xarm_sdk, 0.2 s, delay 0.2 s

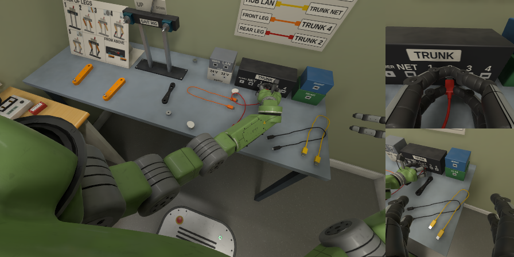R 543 -389 1010, 71 30 -64, 39 -92 0, 126, tips 18 -74 147, 18 74 147, -18 74 147, -18 -74 147. L 782 -111 822, 93 0 -36, 0 -100 0, 0, tips 18 4 144, 18 -5 145, -18 -13 145, -18 13 146. Base. Camera 99 22 1403, 50 19 -84, 35 -94 0
right.set_servo_cartesian([542.6, -389.2, 1010.2, -179.9, -50.0, 22.8])
right.set_gripper_position(850)
right.move_thumb(18.4, -73.9, 146.6)
right.move_index(18.4, 73.8, 146.7)
right.move_middle(-18.4, 73.8, 146.7)
right.move_ring(-18.4, -73.8, 146.7)
left.set_servo_cartesian([782.1, -110.9, 821.9, -179.3, -69.0, -0.8])
left.set_gripper_position(0)
left.move_thumb(18.4, 4.5, 144.5)
left.move_index(18.4, -4.8, 144.7)
left.move_middle(-18.4, -12.8, 145.4)
left.move_ring(-18.4, 13.3, 145.5)
base.move(0.0, 0.0, 0.0)

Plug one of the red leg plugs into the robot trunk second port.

right.set_servo_cartesian([542.7, -389.2, 1010.1, -179.9, -50.0, 22.8])
right.move_thumb(18.4, -73.8, 146.7)
right.move_index(18.4, 73.6, 146.7)
right.move_middle(-18.4, 73.6, 146.7)
right.move_ring(-18.4, -73.6, 146.7)
left.set_servo_cartesian([790.0, -111.2, 821.3, -181.2, -69.0, 0.6])
left.move_thumb(18.4, -19.9, 128.8)
left.move_index(18.4, 31.5, 117.3)
left.move_middle(-18.4, 26.5, 118.7)
left.move_ring(-18.4, -26.9, 118.8)
base.move(0.0, 0.1, 0.0)
